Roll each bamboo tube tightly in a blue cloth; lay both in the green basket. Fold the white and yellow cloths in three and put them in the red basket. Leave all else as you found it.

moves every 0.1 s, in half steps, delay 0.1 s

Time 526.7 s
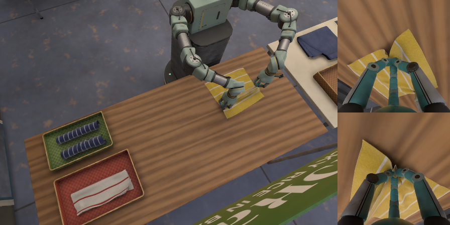C568 R594794380499600501455499589004t500493647i509507647m491507647e531723410 L650782410500600500544500410000t500503647i503493647m493495643e671708477

R493452503 L500466498
R493452503500502500500 L502468500
R496452501 L500468500500502500500
R496452501 L500468502
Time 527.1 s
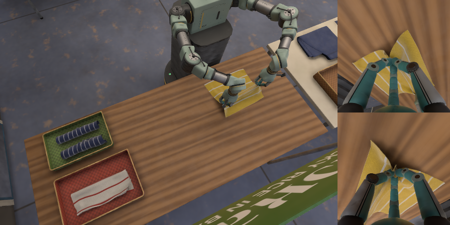C568 R593788380500600500455500589004t500493647i509507647m491507647e529719410 L650778410500600500544500410000t500503647i503493647m493495643e670705477

R496452501500502500500 L500466500
R498452502 L500466502
R497452504 L500468502
R497452504 L500468502
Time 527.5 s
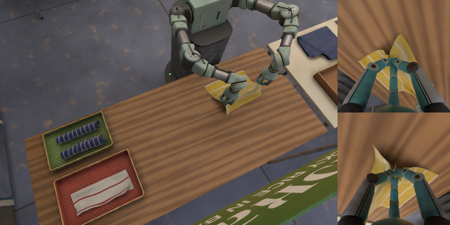C568 R593780380500600501456500590004t500493647i509507647m491507647e529714410 L650772409500600500543500410000t500503647i503493647m492495643e669703477

R497452504 L502468500
R497452504500502500500 L502468502
R498452502e511472506 L500468502
R500452502 L500468502
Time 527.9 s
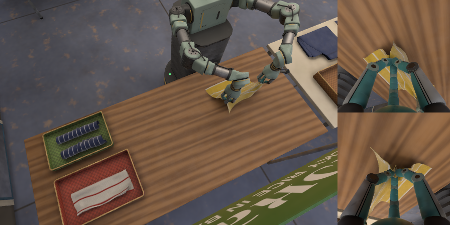C568 R593774380500600500457500590004t500493647i509507647m491507647e529710411 L651768409500600500543500410000t500503647i503493647m492495643e669700478

R500452502 L500468502500502500500
R499452504 L500468502
R499456504 L500470502
R497458504 L500472502
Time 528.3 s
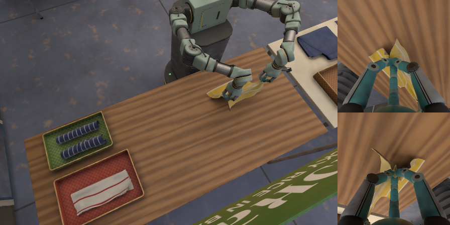C568 R593766380500600501457500590004t500493647i509507647m491507647e529705412 L651763409500600500542500409000t500503647i503493647m493495643e668697478

R497466504500502500500 L500478502
R497472504 L500482502
L500488502
hold
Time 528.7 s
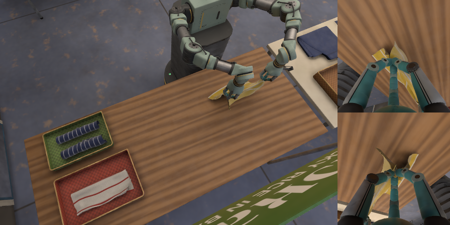C568 R592761380500600500458500591004t500493647i510507647m491507647e529702412 L651760409500600500542500409000t500503647i503493647m492495643e667696478

R500496502
hold
hold
hold
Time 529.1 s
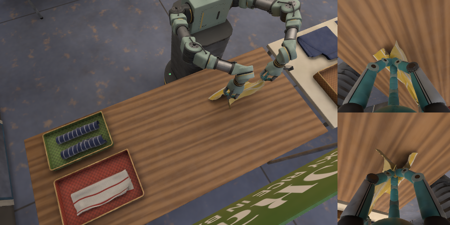C568 R593760380500600501458500591004t500493647i510507647m491507647e529702413 L651760409500600500542500409000t500503647i503493647m492495643e667695478

hold
hold
hold
hold
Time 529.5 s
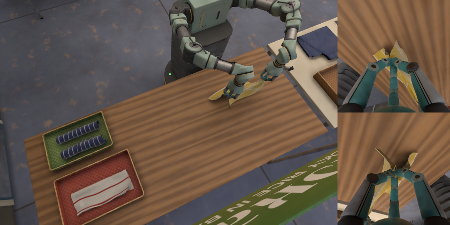C568 R593760380500600501458500591004t500493647i510507647m491507647e529702413 L651760409500600500542500409000t500503647i503493647m492495643e667695478

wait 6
R497496504 L500496502
R497486504498500500500 L500488502498500498500
R499476504494500499500 L500476502494500497500
R499460504492500499500 L498462502493500497500
R499448504491500496500 L500450502491500496500
R499438504489500496500 L500440502489500494500
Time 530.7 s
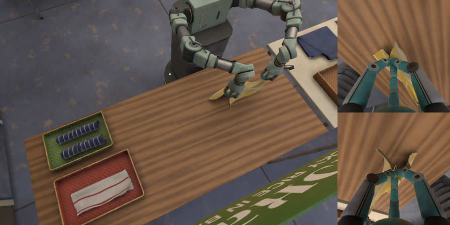C568 R593758380500600499458501591004t500493647i510507647m491507647e529700413 L651757408501600498542498409000t500503647i503493647m493495643e667694479

R499434504487500493500 L500434500487500493500
R497432504485500493500 L498432500487502493500
R497430504485500493500e490460512 L498432500485502493500
R498430502483500493500 L498432500485502493500
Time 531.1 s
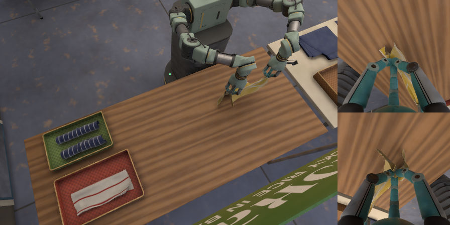C568 R593750381503600493458507590004t500493647i510507647m492507647e526695414 L651749408503600493542492410000t500503647i503493647m493495643e667688482

R500430502483500493500 L500432498483500493500
R500430502483502493500 L500430498483500493500
R500430502483502493500 L500432498483500491500
R500430500483502493500 L500432498483500491500
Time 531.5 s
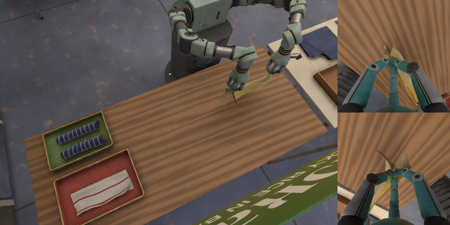C568 R593738380507598483459518589004t500493648i510507647m492507647e523688417 L651738407507598483541482411000t500503647i503493647m493495643e667683485

R500430500483500493500 L500434498483500493500
R500434500485500493500 L500436498485500493500
R498440500485500493500m522485484 L500442498485502493500
R498452500487500493500 L500452498489502494500
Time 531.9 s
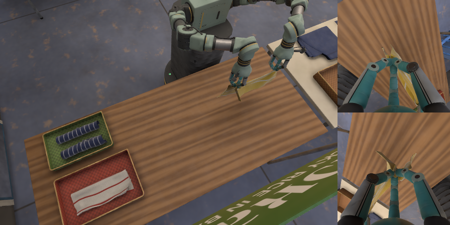C568 R593729380510596476460527588004t500493648i510507647m492507647e521683419 L651729406511596476540473412000t500503647i503493647m493495643e666678489

R498462500 L500464498491500496500
R500476500494500497500 L500476500
L500488500496500499500
L500494502
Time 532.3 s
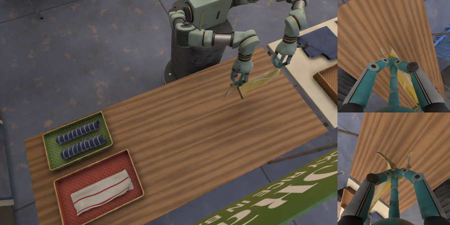C568 R593721379514594469461534586004t500493648i510507647m492507647e520680420 L652721405514594469539466414000t500503647i503493647m493495643e665675490

hold
hold
hold
hold
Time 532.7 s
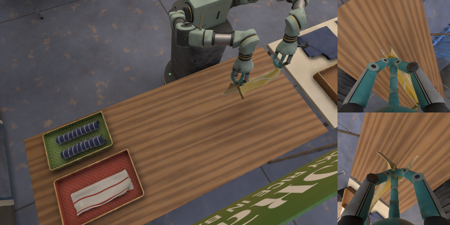C568 R593720379514594469461534586004t500493648i510507647m492507647e520680420 L652721405514594468538465414000t500503647i503493647m493495643e666675491

R497498504
hold
L499496504
R497496504
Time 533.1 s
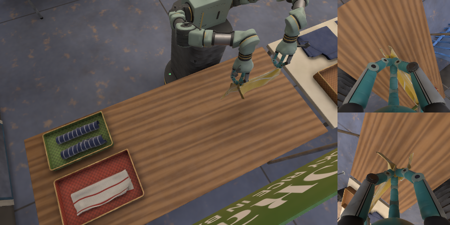C568 R593721379514594469461534586004t500493648i510507647m492507647e520680420 L652721405514594468538465414000t500503647i503493647m493495643e666675491

hold
hold
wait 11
R500498502500504498500
R500498502502510498500
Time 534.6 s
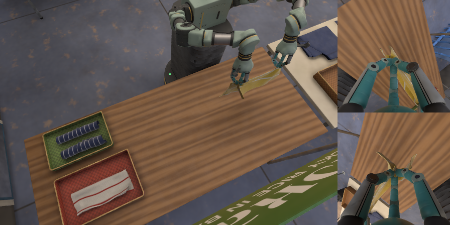C568 R593720379514594469461534586004t500493648i509507647m492507647e520680420 L652721405514594468538465414000t500503647i503493647m493495643e666675491

R500498502505516497500
R500496502507522495500
R500496502507526495500
R500496502507528493500
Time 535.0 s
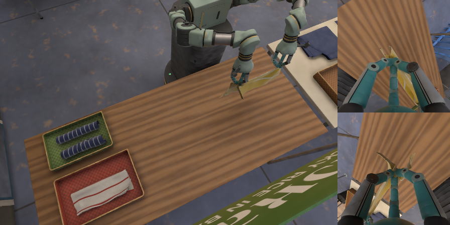C568 R593721379513594470467533589004t500493648i510507647m492507647e521680421 L652721405514594468538465414000t500503647i503493647m493495643e666675491

R500498502507530493500
R500498502509530494500
R500498502509530494500e519492508
R500496502509530494500
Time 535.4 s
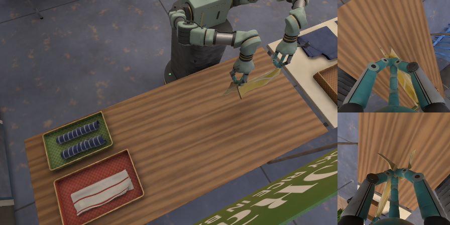C568 R593721379512595472483530594004t500493648i510507647m492507647e522678421 L652721405514594468538465414000t500503647i503493647m493495643e666675491

R500496502507530493500
R500496502507530493500
R498498502507528495500
R498498502507526495500
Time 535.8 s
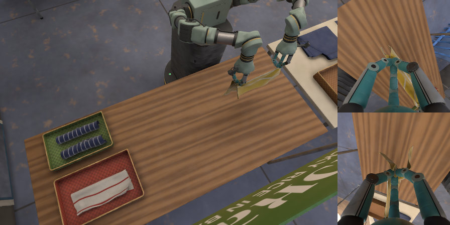C568 R594720379511596475499525597004t500493648i510507647m492507647e524677423 L652721405514594468538465414000t500503647i503493647m493495643e666675491

R498496502507522495500
R500496502505516497500
R500496502502510498500
hold
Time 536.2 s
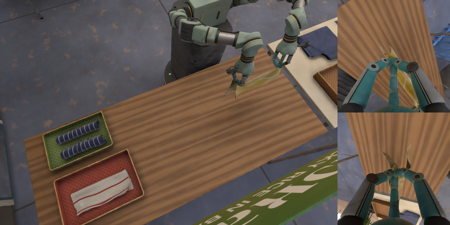C568 R594720379510597477511522597004t500493648i510507647m492507647e525676423 L652721405514594468538465414000t500503647i503493647m492496643e666675491

R497498504
hold
hold
hold
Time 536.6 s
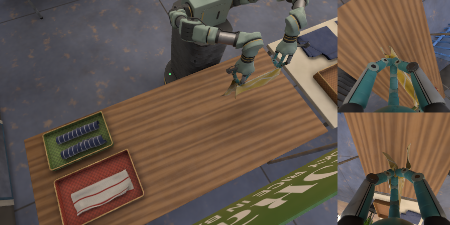C568 R594720379510597477514521597004t500493648i510507647m492507647e525676424 L652721405514594468538465414000t500503647i503493647m492496643e666675491

hold
hold
hold
hold
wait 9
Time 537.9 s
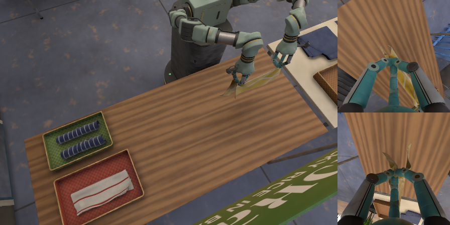C568 R594721379510597477514521597004t500493648i510507647m492507647e525676424 L652721405514594468538465414000t500503647i503493647m492496643e666675491

hold
hold
B500498500
B500494500
B500488500
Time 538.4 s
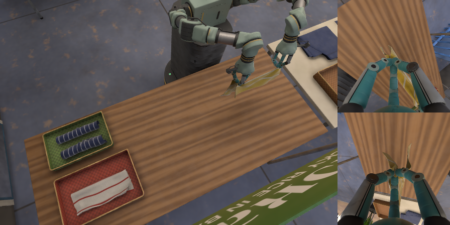C568 R593720379509597477514521597004t500493648i510507647m492507647e525676423 L652721405514594468538465414000t500503647i503493647m492496643e665675491

L494498501 B500483500
B500478500
B500473500
B500468500
